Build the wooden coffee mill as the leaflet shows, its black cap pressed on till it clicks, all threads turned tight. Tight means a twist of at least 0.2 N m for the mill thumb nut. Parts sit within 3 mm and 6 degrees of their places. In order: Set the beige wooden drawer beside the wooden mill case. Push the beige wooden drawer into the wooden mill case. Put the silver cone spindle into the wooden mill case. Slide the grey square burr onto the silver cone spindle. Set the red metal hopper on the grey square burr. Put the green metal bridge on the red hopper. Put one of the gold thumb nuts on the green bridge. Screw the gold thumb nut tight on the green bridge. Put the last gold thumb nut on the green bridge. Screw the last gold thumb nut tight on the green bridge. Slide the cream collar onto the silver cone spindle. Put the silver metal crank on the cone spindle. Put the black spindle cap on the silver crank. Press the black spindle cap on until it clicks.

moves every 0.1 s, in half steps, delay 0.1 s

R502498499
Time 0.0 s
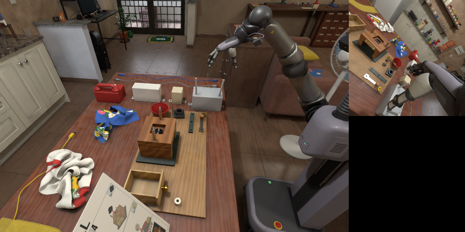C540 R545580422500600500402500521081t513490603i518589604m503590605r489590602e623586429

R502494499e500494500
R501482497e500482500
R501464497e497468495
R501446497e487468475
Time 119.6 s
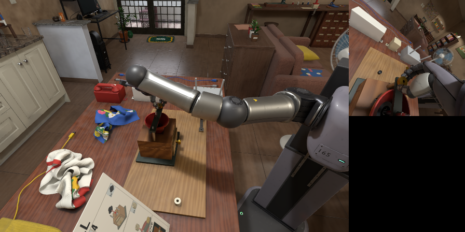C540 R482610397501600501561499579017t513525604i520555605m505554605r492536547e537580349

Rt501511497i498492498m500495499
Rt501512496m501495498
Rt501510497i498493498m501496498
Rt500504499i499498499m500499499
R503498501500498500500t500499500i500501500m499501500
R503498501500492500500t500498500i500502500m499502500e507492492
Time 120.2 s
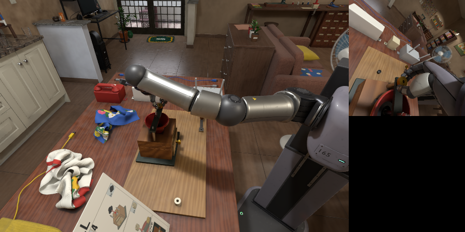C540 R482610397501600500564499577019t513524604i521555605m505555605r492536547e536580351

R504498500500484500500t500497500i500503500m500503500e511484483
R503498501501464502500t500497500i500504500m500504500
R502498499501440502500t500497500
R502498499500410500500m500502500r500499503e547488421
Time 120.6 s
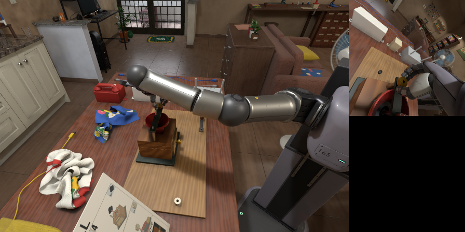C540 R482610397501600500559500581024t513521604i521558605m504557605r492536547e538578348

R504496498500388500500i499501500m501501500r500499504
R504496498500374500500t499499500i499500500r500499505
R504496500501370502500r500499505e567432451
R505496502503368501500r500499504
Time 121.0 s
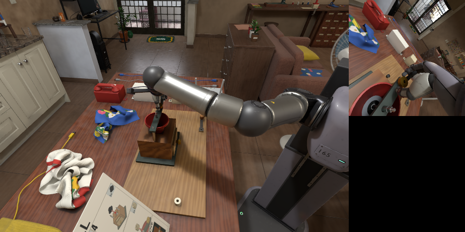C540 R482610397501600499498501600029t513519604i520560606m505560605r492535551e548573334

R504496503504370503500
R504496503504370503500
R504498503503370501500e550344639
R503498501503368501500e543366678
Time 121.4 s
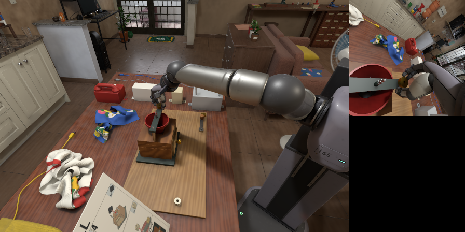C540 R482610397500600499434501575029t513518604i520560606m505560605r492534555e558553337

R502498499501368502500e534406694
R501496497501366502500e514452673
R501496497501366502500e483496624
R501496497501366502500e453528574
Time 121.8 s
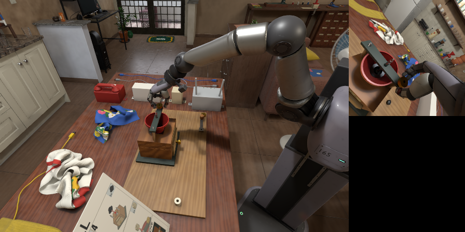C540 R482610397501600500400501496029t513518604i520560606m505560605r492534555e564534368

R501498497499368503500e439546561
R502498499499368503500
R503498501498368501500e440566576
R504498503500368500500
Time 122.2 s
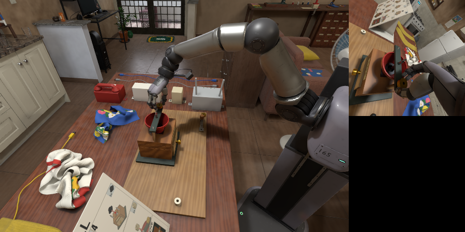C540 R482609396500600500434500425029t513518604i520560606m505560605r492534555e555540381

R505500502500372500500
R504498500500388500500
R503498501500410500500
R503496501500444500500
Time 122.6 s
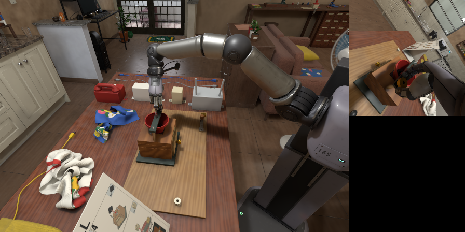C540 R482610397500600500505500400029t513518604i520560606m505560605r492534555e545554392

hold
hold
hold
R504498498
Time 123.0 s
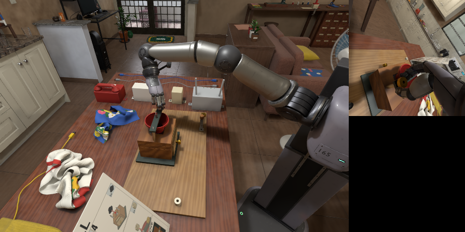C540 R482609397500600500530500404029t512518604i520560606m505560605r492534555e541561394

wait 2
Rt500504500i500495500m500497500
R504498498500502500500t500505500i500494500m500496500
R502498499500508500500i500494499m500496500
R502498499500516500500t500499500m500496500
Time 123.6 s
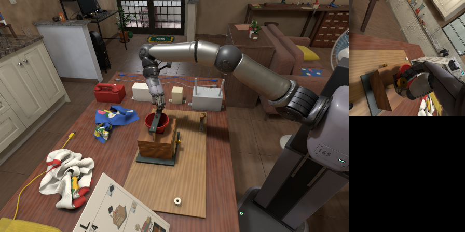C540 R482609397500600500529500404024t513521604i520557606m505558605r492534555e541561393

R503498496500536500500t501506498i499496499m500498499
R503498496500560500500t502520494i499491497m500493497r500501498
R503498496500590500500t503530488i498485495m499488494r500500497
R503498496500612500500t504533485i498484494m499486494e554418452
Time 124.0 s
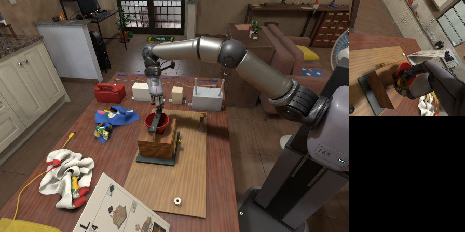C540 R482610397500600500510500401019t513523604i520553605m505555604r492534555e544556393

R503496496501626502500t505535482i497483493m499484493r500500498e552422423
R501496497501632502500t506537480i496482492m500483492r500500498
R501496497501632502500r500500498e547448399
R501496497500632500500t505533484i498484494m500486493r500500498
